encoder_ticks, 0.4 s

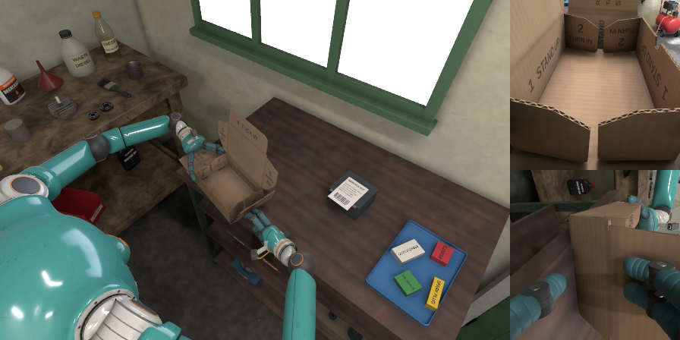R joints 38 73 -19 106 134 -46 -73, 495 -182 878, 23 91 -34, 7 33 94, 45, tips 0 -32 145, 12 30 147, -12 31 147. L joints 78 49 -46 59 140 -78 -1, 586 95 866, -16 -94 -31, -98 18 -1, 126, tips 0 79 143, 12 -78 144, -12 -78 145. Torso joints 394. Base. Camera 111 -556 1735, 48 45 -75, 64 -76 -4
2483,2874,1828,3255,3573,1522,1218,45,0,-32,145,12,30,147,-12,31,147,2933,2605,1527,2714,3638,1160,2032,126,0,79,143,12,-78,144,-12,-78,145,394,0,0,2048

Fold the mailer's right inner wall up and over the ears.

2712,2878,1661,3243,3444,1542,1409,46,0,-32,145,12,32,147,-12,31,147,2927,2599,1525,2710,3633,1161,2022,125,0,54,150,12,-59,150,-12,-55,152,394,0,0,2048
